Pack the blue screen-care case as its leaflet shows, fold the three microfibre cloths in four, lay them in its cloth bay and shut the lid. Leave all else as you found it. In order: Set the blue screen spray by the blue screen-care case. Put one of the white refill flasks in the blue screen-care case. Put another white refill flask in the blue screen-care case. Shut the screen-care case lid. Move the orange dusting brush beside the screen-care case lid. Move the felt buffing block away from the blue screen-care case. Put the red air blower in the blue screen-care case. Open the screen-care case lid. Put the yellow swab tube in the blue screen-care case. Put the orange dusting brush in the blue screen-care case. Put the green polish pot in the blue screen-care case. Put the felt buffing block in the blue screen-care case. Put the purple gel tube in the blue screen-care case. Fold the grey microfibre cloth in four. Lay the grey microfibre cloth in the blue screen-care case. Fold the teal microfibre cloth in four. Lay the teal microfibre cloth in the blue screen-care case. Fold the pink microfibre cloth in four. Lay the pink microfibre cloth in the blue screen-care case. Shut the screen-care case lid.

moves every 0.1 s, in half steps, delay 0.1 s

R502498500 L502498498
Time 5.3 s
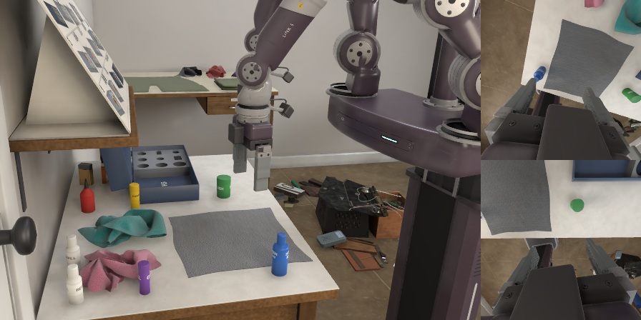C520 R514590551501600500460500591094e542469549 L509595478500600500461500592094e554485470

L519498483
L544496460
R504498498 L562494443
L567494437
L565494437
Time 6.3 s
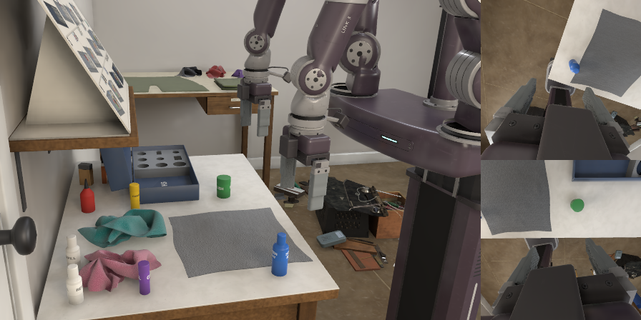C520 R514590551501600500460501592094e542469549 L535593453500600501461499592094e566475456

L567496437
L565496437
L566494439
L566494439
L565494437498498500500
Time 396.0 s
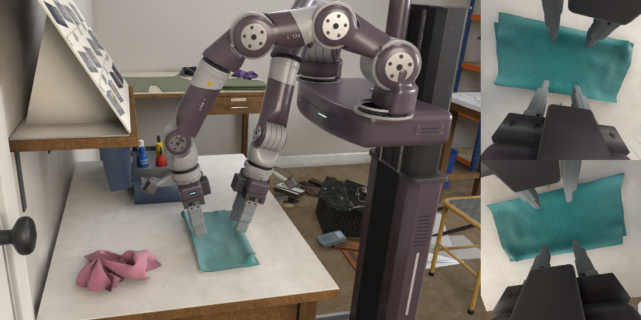C520 R504637503471595493475499597047e537522541 L481637498519598505524500403046e508522497

R502522502 L502520502
R502514502 L502514502
R502510500 L502510500
R502506500 L502506500
R502502502500500500497
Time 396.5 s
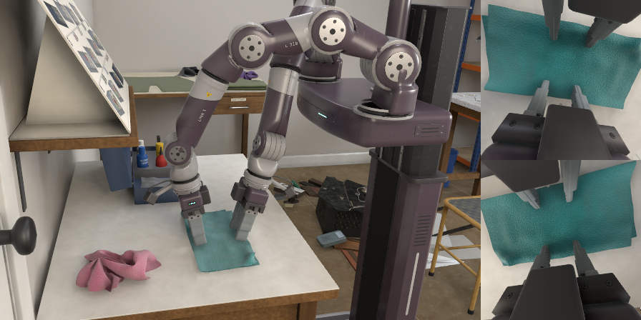C520 R504642503471595493475500597047e536528540 L481642498519598505525500403046e507527497

R502502502500500500496
hold
R502502502500500500503
hold
hold
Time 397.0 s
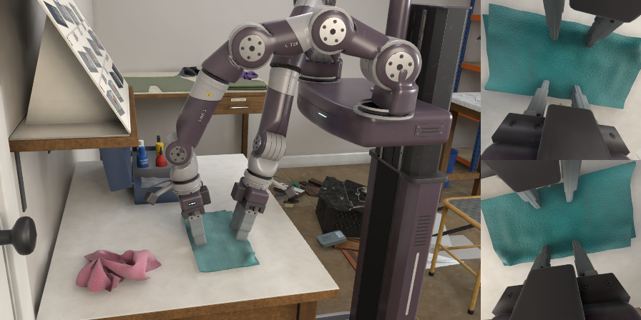C520 R504642503471595493475500597046e536528540 L481642498519598505525500403046e507527497

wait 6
R502496502
R500490502
R496492501
R492496499
R494504499
R498508500
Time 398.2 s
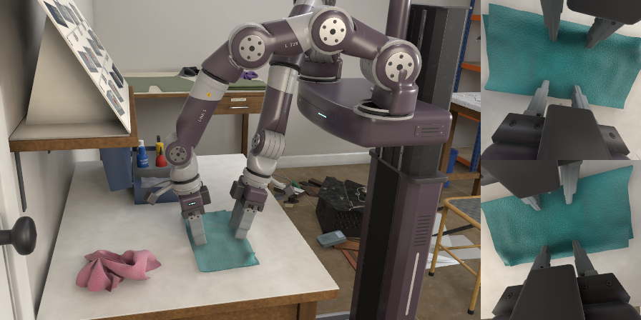C520 R503641503471595493475500597046e536527540 L481642498519598505525500403046e507527497

R500506502
hold
hold
R500502502500500500490 L502500500500500500490
R500504502
hold
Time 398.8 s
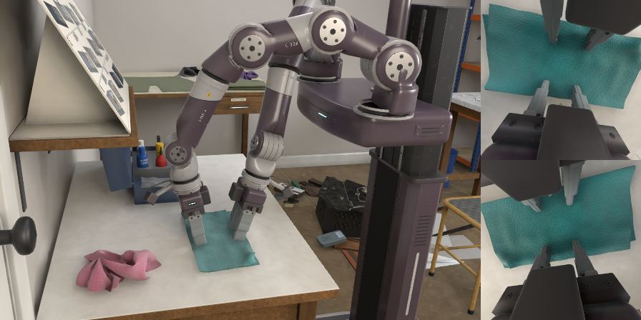C520 R503642503471595493475500597046e535528540 L481642498519598505525500403036e507527497

R502504502 L502502502
R502504502500500500490 L502502502500500500490
R502504502500500500490 L502502502500500500490
R502504502500500500490 L502502500500500498490
R502504502500500500490 L502502500500500498490
